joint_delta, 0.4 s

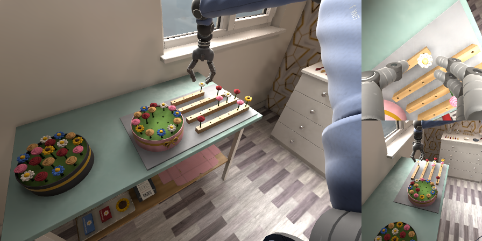R joints 118 33 -134 75 -69 29 -116, 922 -392 122, 0 0 -100, -43 -90 0, 51, tips 0 -38 177, 15 36 178, -15 36 178. Torso joints 574. Base. Camera 137 -31 595, 70 -22 -68, -30 -96 0

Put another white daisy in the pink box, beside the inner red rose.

R486507500504512486504476t500513500i500488500m500488500 B500500500
